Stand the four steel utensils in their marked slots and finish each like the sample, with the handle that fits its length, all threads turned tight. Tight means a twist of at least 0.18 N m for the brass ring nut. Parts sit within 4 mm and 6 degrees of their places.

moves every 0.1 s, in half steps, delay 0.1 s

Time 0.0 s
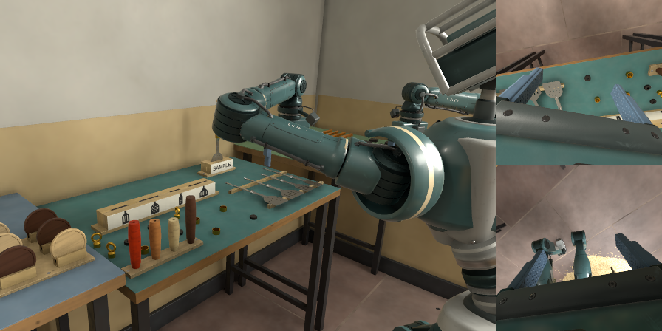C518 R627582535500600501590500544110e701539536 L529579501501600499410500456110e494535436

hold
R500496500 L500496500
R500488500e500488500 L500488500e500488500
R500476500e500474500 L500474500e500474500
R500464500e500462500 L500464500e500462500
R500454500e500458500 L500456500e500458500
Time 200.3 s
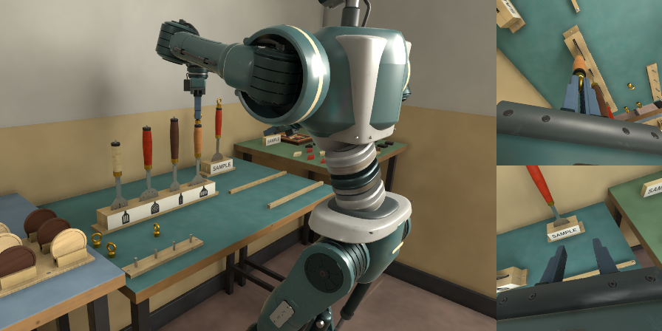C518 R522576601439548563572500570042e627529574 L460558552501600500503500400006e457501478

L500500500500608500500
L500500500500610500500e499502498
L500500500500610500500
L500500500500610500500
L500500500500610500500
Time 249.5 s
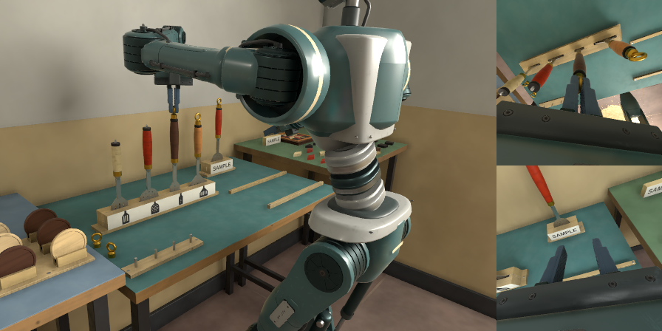C518 R522576601439548563572500570042e627529574 L444551533501600500597500523006e443506459

hold
hold
L500500500500496500533
L500500500500486500500
L500500500499446498500
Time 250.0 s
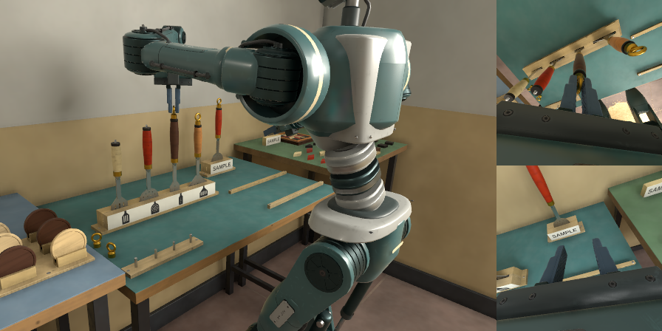C518 R522576601439548563572500570042e627529574 L444551533500600500598500521014e443506459

L500500500499406498500e501492497
L500500500500386500500
L500498500501382502500
L500500500500382500500
L500500500500382500500e500498500
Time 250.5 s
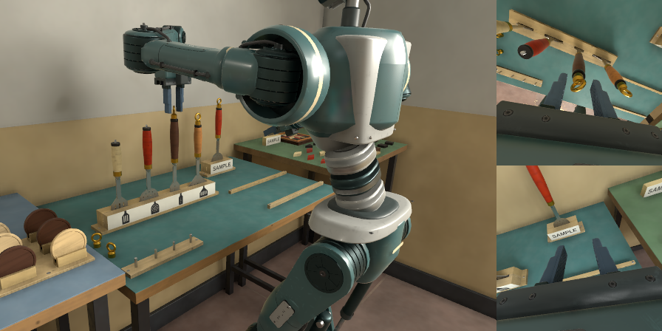C518 R522576601439548563572500570042e627529574 L444551533501600500543500590039e443505459

L500500500500382500500
L500500500500384500500e500494496
L500502500500384500500
L500500500500382500500
L500498500500382500500e501494502
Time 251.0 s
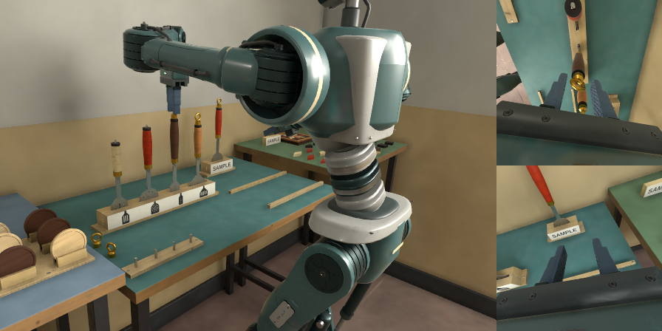C518 R522576601439548563572500570042e627529574 L444551534501600500439500579039e443505459

L500500500500382500500
L500500500500382500500
L500502500500382500500e501492497
L499500498500382500500
L500498500500382500500
